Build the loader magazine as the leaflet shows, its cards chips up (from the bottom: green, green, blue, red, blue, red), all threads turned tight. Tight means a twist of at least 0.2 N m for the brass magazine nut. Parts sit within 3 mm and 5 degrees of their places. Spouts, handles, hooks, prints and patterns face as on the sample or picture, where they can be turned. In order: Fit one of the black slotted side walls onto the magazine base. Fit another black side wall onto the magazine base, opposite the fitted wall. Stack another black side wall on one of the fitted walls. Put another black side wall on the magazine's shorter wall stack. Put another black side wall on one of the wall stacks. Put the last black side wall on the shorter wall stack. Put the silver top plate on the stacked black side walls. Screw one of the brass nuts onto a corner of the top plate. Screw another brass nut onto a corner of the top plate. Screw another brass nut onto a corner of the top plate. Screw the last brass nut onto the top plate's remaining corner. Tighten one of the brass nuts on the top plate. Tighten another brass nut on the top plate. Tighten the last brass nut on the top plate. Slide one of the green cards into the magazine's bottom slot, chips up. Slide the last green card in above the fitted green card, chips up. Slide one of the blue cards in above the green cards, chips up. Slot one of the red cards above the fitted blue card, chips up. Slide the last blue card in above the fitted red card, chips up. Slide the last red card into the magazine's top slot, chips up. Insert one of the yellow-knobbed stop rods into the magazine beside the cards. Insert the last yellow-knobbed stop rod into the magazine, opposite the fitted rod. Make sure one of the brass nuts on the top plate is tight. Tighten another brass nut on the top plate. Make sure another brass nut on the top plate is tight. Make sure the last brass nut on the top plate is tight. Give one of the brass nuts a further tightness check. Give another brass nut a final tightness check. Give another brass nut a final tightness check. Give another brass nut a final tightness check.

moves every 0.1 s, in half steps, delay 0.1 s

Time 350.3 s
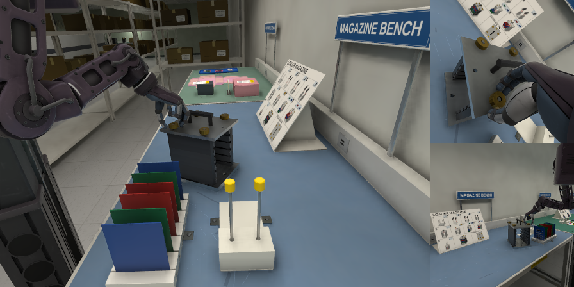C525 R468559409501600500596499529032t513517605i520562605m505562605r492534551l482534546e424523338

R499500502500464500500r500500502e506492474
R502500501500430500500r500500502l500500501e533484449
R500500503500400500500l500500501
R502500504500380500500l501499502
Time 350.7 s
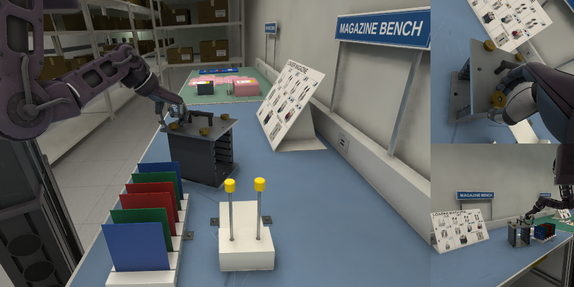C525 R468559409500600500583500555032t513517605i520562605m505562605r492534554l482534548e431521329

R500500503500372500500r500500501
R502500501499372502500
R502500501499372502500
R502500501499372502500
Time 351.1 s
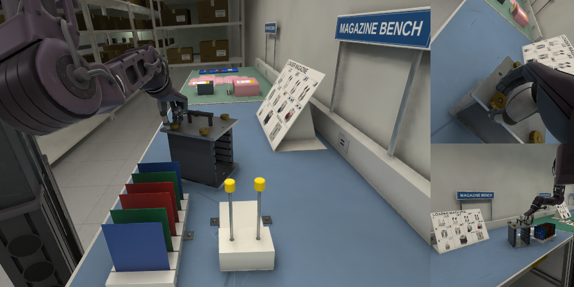C525 R468559409501600500517500599032t513517605i520562605m505562605r492534556l482533550e464509320

R503500500499372502500
R503498500499374502500e603458558
R500498500499372502500
R497498503500370503500
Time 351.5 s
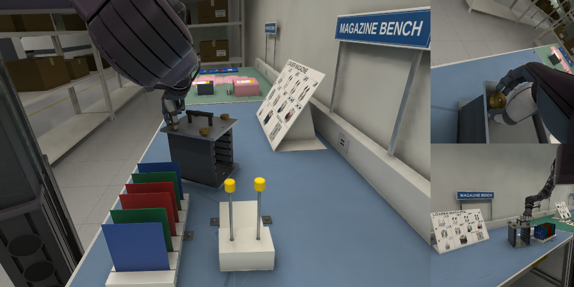C525 R468559409501600499439501579032t513517605i520562605m505562605r492534556l482533550e485501330

R497498503500370503500e565482602
R497498503499372502500e573462619
R497498503497372500500e575442631
R499500502498370499500e566428645
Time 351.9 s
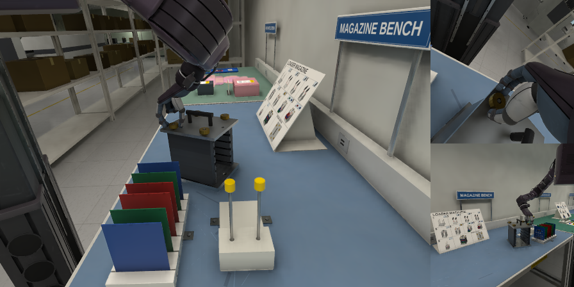C525 R468559409500600501400500509032t513517605i520562605m505562605r492534556l482533550e498495351

R499500502498370499500e551422653
R500500500498370499500e532416658
R500498500497370497500e511414664
R501498498497370497500e489420656
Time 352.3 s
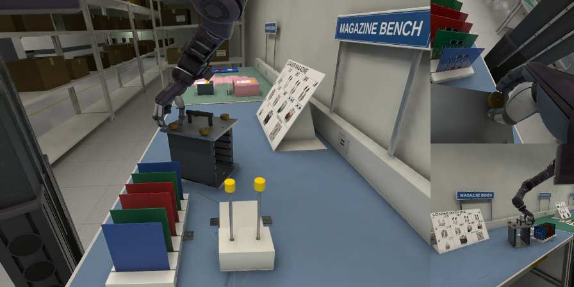C525 R468559409500600501427501432032t513517605i520562605m505562605r492534556l482533550e505480379

R501498498497370497500e473442631
R501498498498370499500e462460610
R498500499498372499500
R498500499498386499500
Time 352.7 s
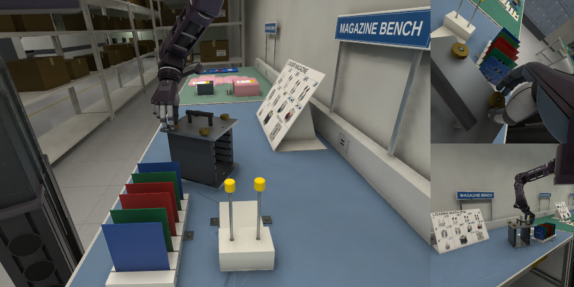C525 R468559409500600501502501400032t513517605i520562605m505562605r492534556l482533550e499471401

R497500500498410499500
R499498502498442499500
hold
hold
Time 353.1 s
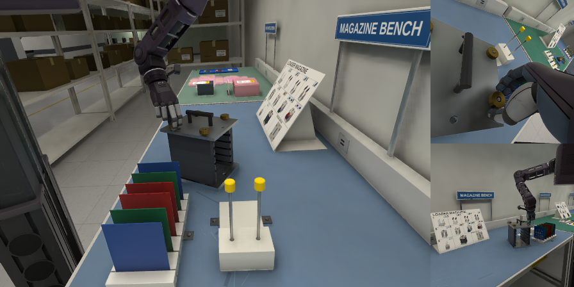C525 R468559409500600500553500415032t513517605i520562605m505562605r492534556l482533550e495470407

R500500500500500500500
hold
hold
Rt500506500i500495500m500495500
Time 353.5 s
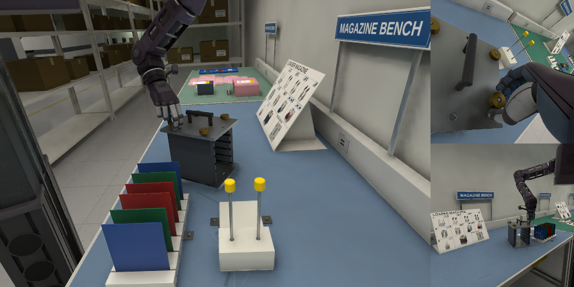C525 R468559409500600500554500416032t513517605i520562605m505562605r492534556l482533550e495470407

hold
Rt500506500i500495500m500495500
R497500500500504500500t500501500i500495500m500494500
R497500500500524500500i500495500
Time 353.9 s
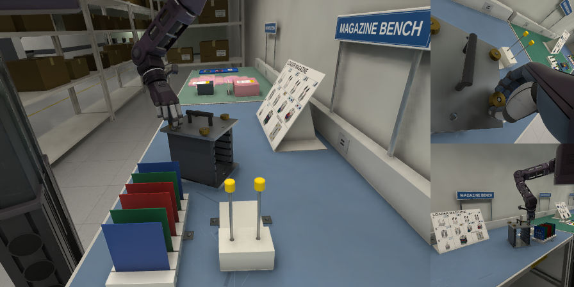C525 R468559409500600500553500415022t513521605i520557605m505556606r492534556l482533550e495470407

R500500500500550500500t500505499i499499500m500498499
R499500502502584501500t501511497i499498499m500497498r500500498l500500498e524504462
R499500502500608500500t502515496i499496498m500495497
R499500502500622500500r500500497
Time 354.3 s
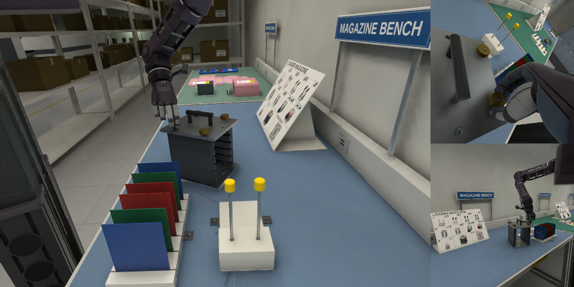C525 R468559409500600500509500400020t512523604i520556605m505555605r492534554l482533549e499471401

R500500500500626500500i499494499m500494498l501500498e538514417
R498500499501626498500i499493499r500500498
R498498499501628498500t503513497r500500498l501500498
R498500499500628500500
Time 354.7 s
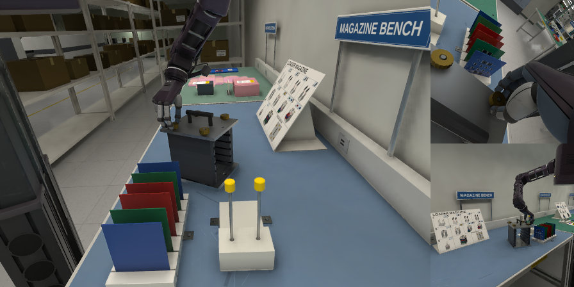C525 R468559409501600500434501425019t511523604i521556606m505555605r492533552l483533547e506474385

R498500499502630501500r500500498l500500498
R498500499502628501500e514506384
R498500499500626500500t504513497r500500498l500500498
R498500499500626500500
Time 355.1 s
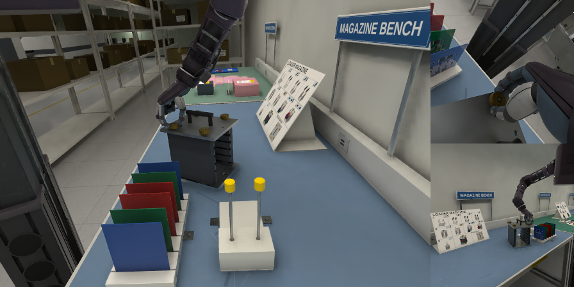C525 R468559409500600500400500500019t511523605i521556606m505555605r492533550l483533545e509475363

R498500499501626498500
R496500499503618500500r499501499l500501499e485506406
R492498501502608501500e459544390
R492500501502606501500e430578375
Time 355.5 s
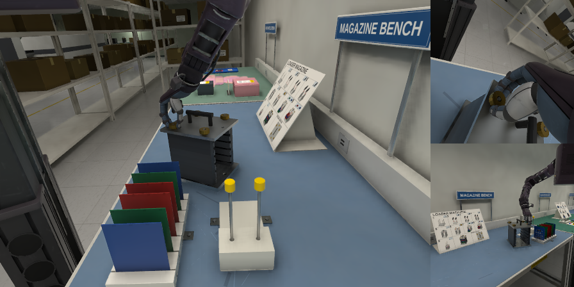C525 R468559409500600500428501570019t512523605i521555606m505555605r492534548l482534543e506477345

R494500500500610500500
R494500500501616498500t505514496r500501499l500501500
R494500500501622498500
R497500500503626497500
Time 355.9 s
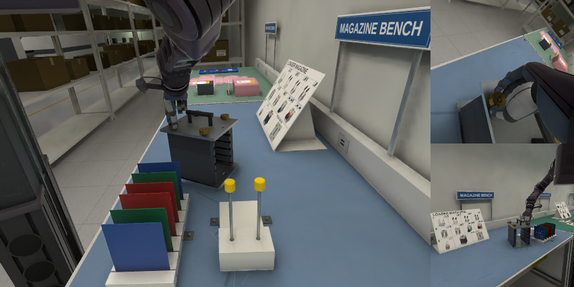C525 R468560409499600499493501600019t512523605i521555606m505555605r491535548l482535543e488494326

R497500500503630497500
R496500502501624498500
R497500503501606498500e408576522
R496498505501586498500e409566530
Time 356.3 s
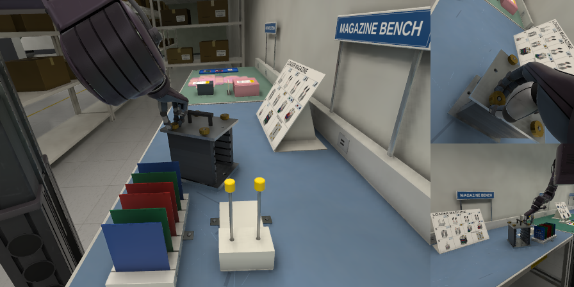C525 R468560409499600500565500576019t513523605i521556606m505555605r491535547l482535543e468510325

R497496510503574497500e347574533
R498498509501570498500e280574547
R497500503498568499500e266554567
R497500500498550499500e332526563
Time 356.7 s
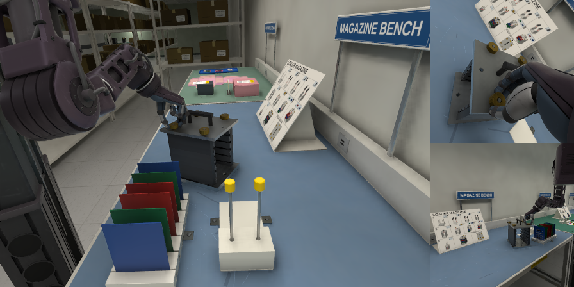C525 R468559409500600501592500539019t513522605i521555606m505555605r491535547l482535543e435522333

R499500502498526499500
R500500503498508499500t503512497i498493498r500501499
hold
Rt502511497
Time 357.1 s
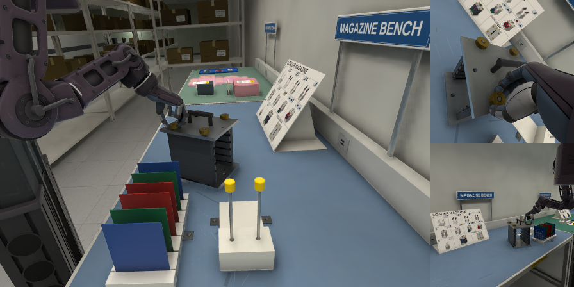C525 R468560409500600500596500528019t514523605i520556606m505555605r492536547l482535543e425523337

Rt501507499i499496499m500497499
Rt500502500i500499500m500499500
Rt500499500i500502500m500502500
R499500502t500497500i500504500m500504500
Rt500494500i500506500m500506500r500499501l500500501
Rm500505500r500500503
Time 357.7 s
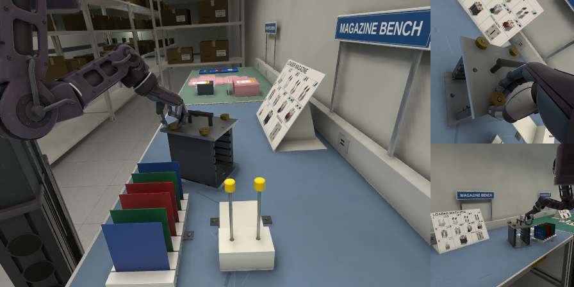C525 R468559409500600500596500528025t514521605i520559606m505558605r492536547l482535543e425523337

Rt499497500i500502500r500499503l500498504
Rm500501500r500499506l500499503
R500500503500492500500
R500500503500472500500l500500501e503494481
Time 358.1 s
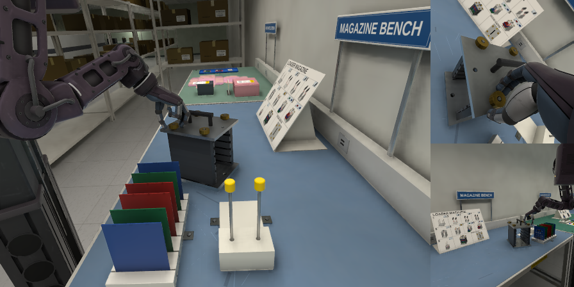C525 R468559409500600500596500528033t513517605i520562606m505562606r492534552l482534547e425523337

R500500503500444500500r500500502l500500501e513488463
R500500503500412500500l500500501
R500500503500388500500l500500501
R502500501500376500500r500500501l501500501
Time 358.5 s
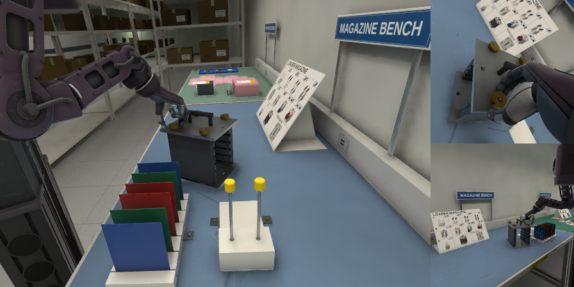C525 R468559409501600500576500565033t513516605i520562606m505562606r492534555l481534548e436520326

R502500501500372500500l501499502
R502500501499372502500l500500501
R502500501499372502500l500500501
R503500500499372502500l500500501
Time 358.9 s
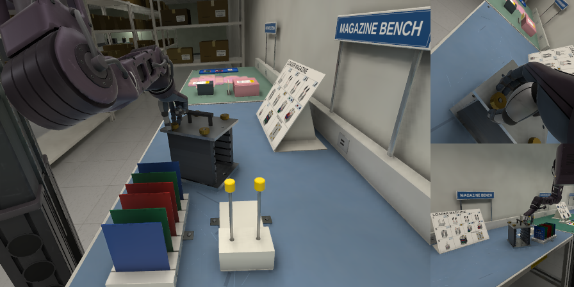C525 R468560409501600500504500600033t513516605i520562606m505562606r492534556l482533549e469507321

R503500500499372502500e614448551
R502498501499374502500
R497498503500372503500
R497498503500370503500e564486598
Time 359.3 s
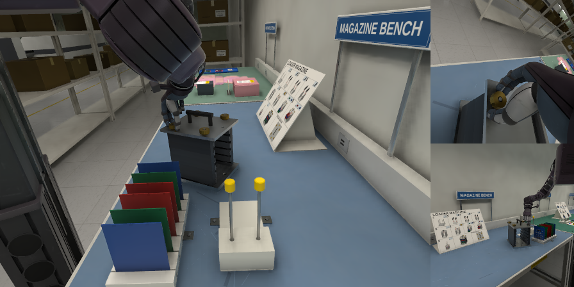C525 R468560409501600500430501571033t513516605i520562606m505562606r492534556l482533550e487500332

R497498503499370502500e569472613
R497498503498370499500e573452627
R499500502498370499500e570434640
R499500502497372500500e555426649
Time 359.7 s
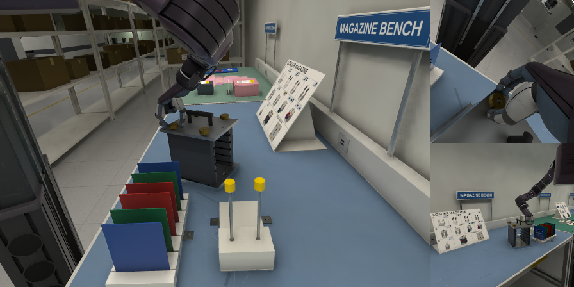C525 R468559409500600501400501496033t513516605i520562606m505562606r492534556l482533550e500493355

R500500500497370500500e539418658
R500498500497372497500e518416662
R501498498498372496500e496424654
R501498498498372496500e478436638
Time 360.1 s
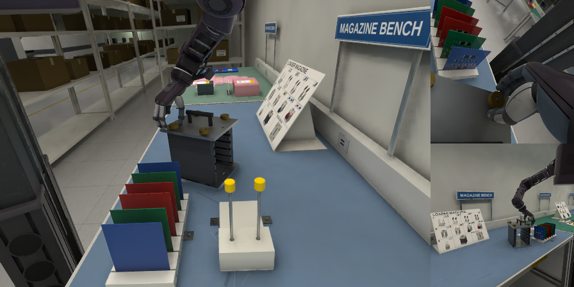C525 R468560409500600501436501423033t513516605i520562606m505562606r492534556l482533550e504478384

R501498498498370499500e466456615
R500500500498370499500e459466601
R498500499498380499500
R498498499498400499500
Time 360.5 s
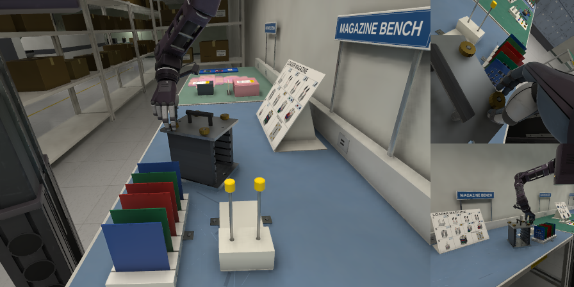C525 R468560409500600501515501401033t513516605i520562606m505562606r492534556l482533550e498471403

R499498502498430499500
R499500502498462499500
hold
hold
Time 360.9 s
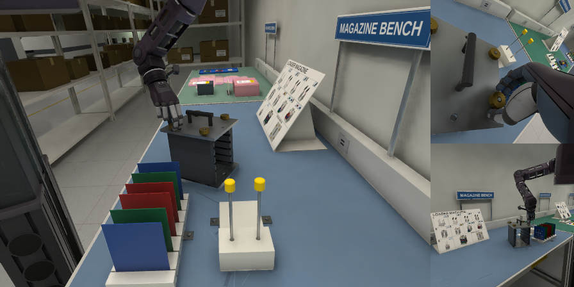C525 R468560409500600500554500416033t513516605i520562606m505562606r492534556l482533550e494470408

Rt500504500i500496500m500497500
R500500500503502500500t500506500i500493500m500494500
Rt500506500i500493500
R498498499500504500500t500506500i500493500m500494500
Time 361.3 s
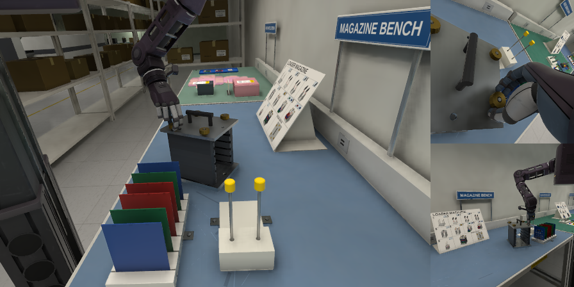C525 R468560409500600500554500416024t513520605i520557606m505558606r492534556l482533550e495470407

R497498500500524500500t500501499m500494499e509510484
R497500500500548500500i500498499m500496499
R497500500500584500500t500508498i499495498m500497498e525506461
R499500502500608500500t501513497i499493498m500496498r500500498l500500498
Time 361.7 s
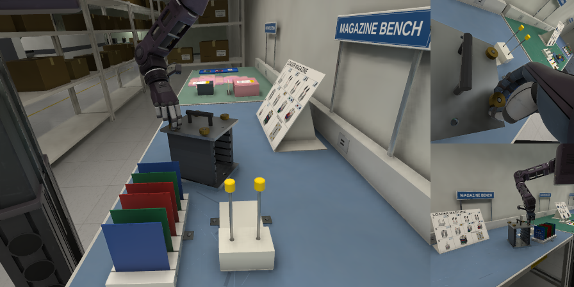C525 R468560409500600500536500407022t512520605i521555606m505555606r492534556l482533550e497471403

R497498503500624500500t502517496i498492498m500495498l501500498
R499500502502628501500t504515496r500500497e538514417
R498500499502626501500m500494498l501500498
R500498500502626501500r500500498
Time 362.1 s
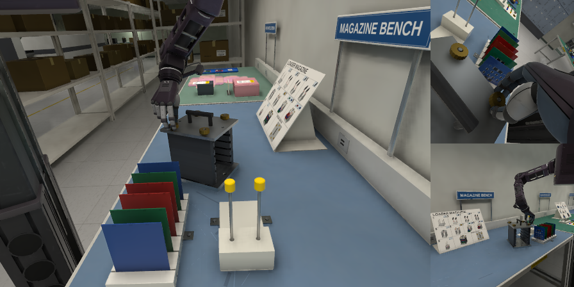C525 R468560409500600500459500409019t511523604i520555606m505555605r492534553l482533548e504473389

R497498500500626500500t503513497r500500498l500500498
R497500500500626500500
R497500500500626500500t504513497r500500498l500500498
R500498500502628501500e507500386
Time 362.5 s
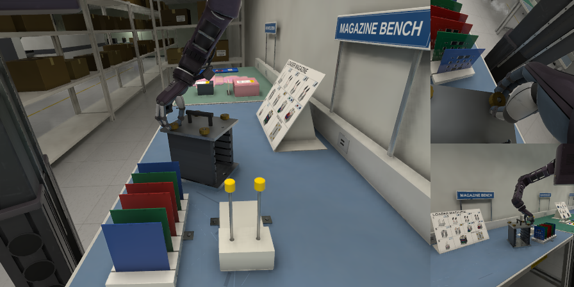C525 R468560409500600500405500468019t512522604i520555606m506555605r492534551l482533546e508476368

R498500499503626500500r500500498l500501498
R498500499501624498500
R497500500500618500500e483510402
R494498500502612501500i499490497r500501499l500501499e457546383
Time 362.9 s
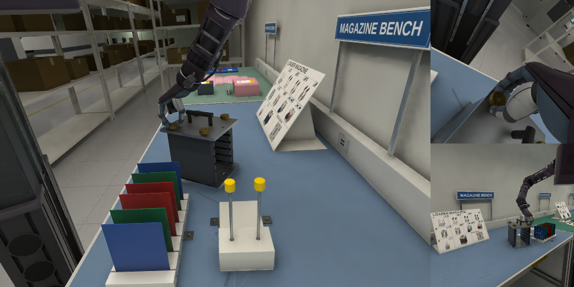C525 R468560409501600499412501548019t512523605i520555606m506555605r492534549l482534544e508475350

R494498500502608501500e428578371
R496500499503610500500
R496500499501614498500r499501499
R494500500500622497500
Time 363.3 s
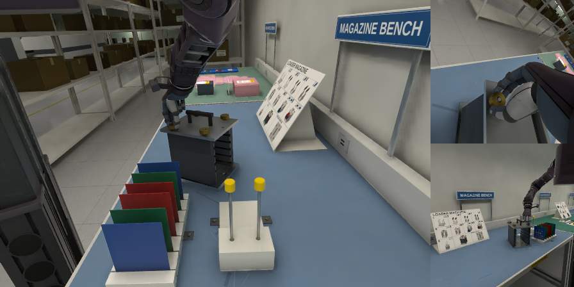C525 R468560409499600500466500594019t512523605i521554606m506555605r492535548l482535543e493490328

R497498500500626497500
R499498502503628497500
R499498502503616497500e397582505
R497498500501594496500
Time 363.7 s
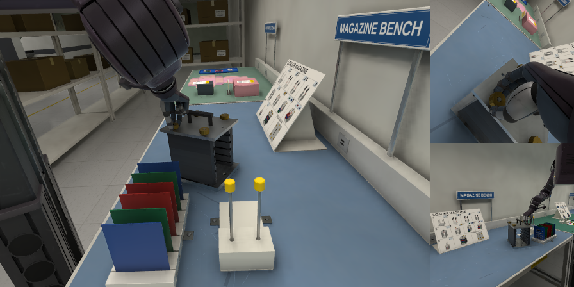C525 R468560409499600500544500590019t512523605i521554606m506555605r491535548l482535543e472507323

R499498502500572497500
R497498503500562497500t505513496r500501499e417552524
R496496507501558498500e352562530
R498496506501560498500e291564546
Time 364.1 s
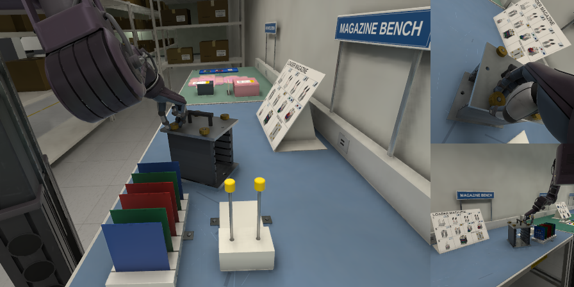C525 R468560409500600501581500559019t513522605i521554606m506555605r491536547l482535543e455517328

R499498502500560500500e285546562
R498500499497542497500e360522552
hold
R500498500498504499500
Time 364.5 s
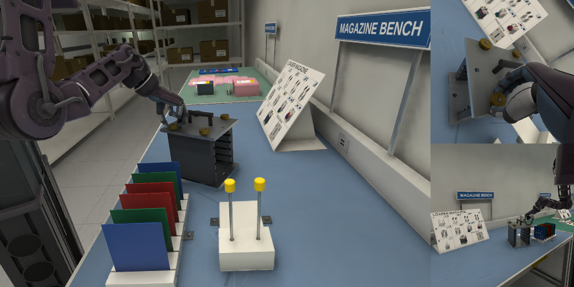C525 R468560409500600501595500531019t512523604i521554606m506556605r491536547l482535543e427523336

Rt505513497m499492497
hold
Rt502507499i498495499m500496499
Rt499500500i500499500m501501500
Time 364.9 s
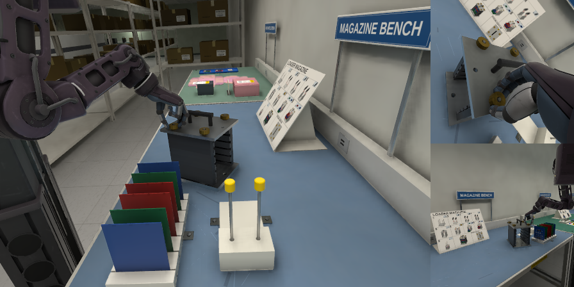C525 R468560409500600501595500530019t513523605i522554606m505555605r491536547l482535543e427523336

Rt500498500i500502500m501503500
Rt500496500i500504500m500504500
Rt500491500i500511499m500509500r500500501l500500501
Rt500493500i499511499m499507500r500497503l500499503
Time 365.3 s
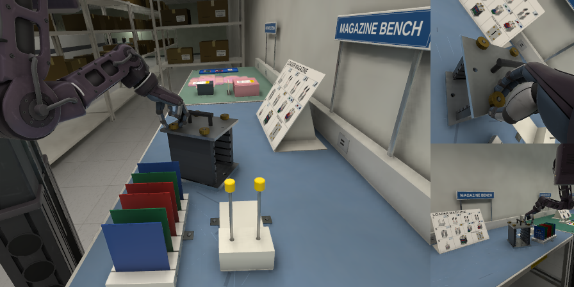C525 R468559409500600500595500530029t513518605i522560606m506561606r491536547l482535543e427523336

Rt500496500i498506500r500498505l500499502
Ri498500500r500499503l501498504
Ri499498500r500500502l500500503
Rr500500502
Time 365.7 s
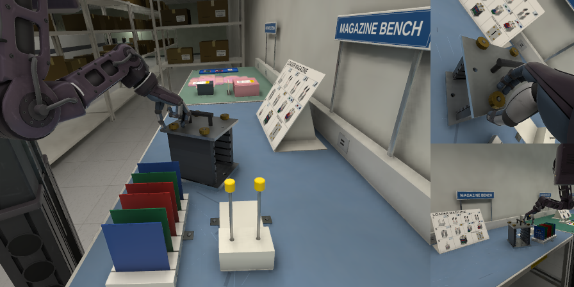C525 R468559409500600500595500530038t512514605i520565606m505565605r491534551l482533547e427523336

R500494503500490500500l500500501e497498495
R500482503500472500500r500500502l500500501e497494485
R499468502500450500500r500500502e502490473
R499456502500430500500l501500501e522488461
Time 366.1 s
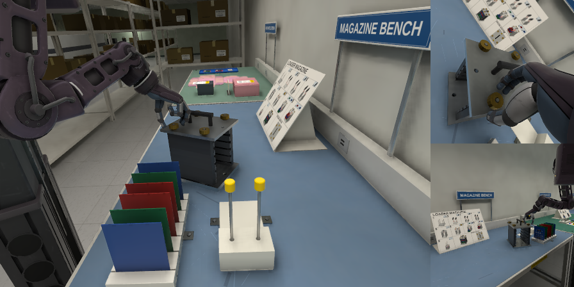C525 R468557409500600500590500545038t512514605i520565605m505565605r491534554l481534549e426522334

R500452503500426500500r500500502e553486456
R502458501501434498500
R502472501498454499500l500499501
R500486503
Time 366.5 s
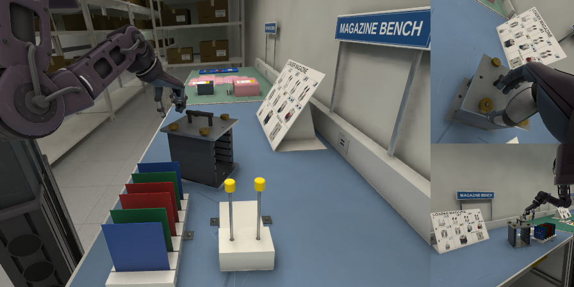C525 R468549408501600501563499577038t512514605i520565605m505565605r491534556l482533550e437519326

hold
R499500504500500500500
hold
hold
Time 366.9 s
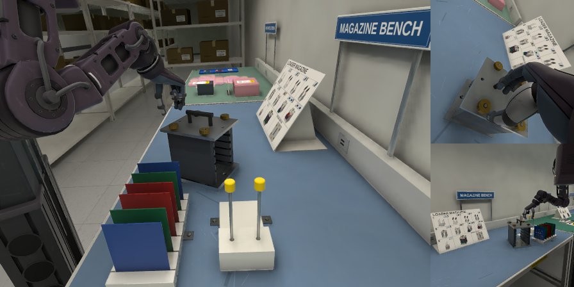C525 R468548409501600500561499579038t512514605i520565605m505565605r491534556l482533550e439519326

hold
hold
hold
R502500504
hold
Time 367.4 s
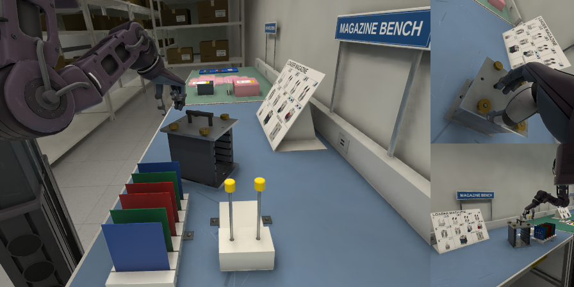C525 R468548409501600500561500579038t512514605i520565605m505565605r491534556l482533550e439519326

hold
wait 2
Rt500498500i499503501m500496498
Rt500490501i497511501m499483489
Rt500482500i495519500m499476476
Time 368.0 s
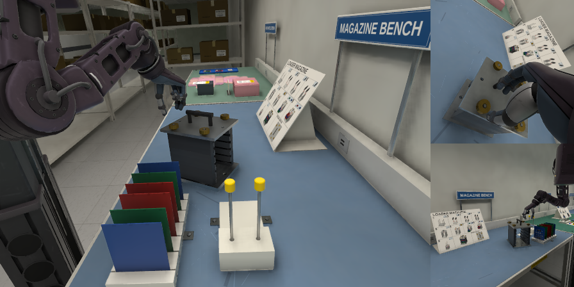C525 R468548409501600500561500579039t512513605i519567606m505562604r491534556l482533550e439519327

Rt500479498i495519497m500478465
Ri495512497m501489470
Rt500492498i498505498m501496486
Ri499504499m501498494
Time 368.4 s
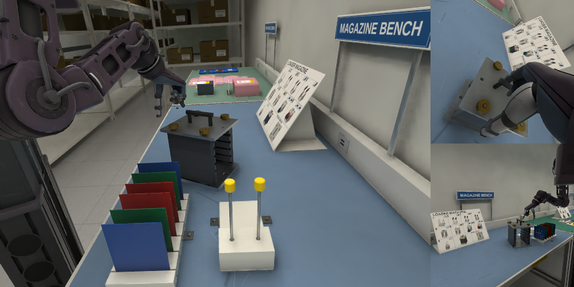C525 R468548409501600500561500579057t512492604i513586605m505537567r491534556l482533550e439519327

Rm500500497
hold
Rt500509501i499495501
Rt500517501i499484501
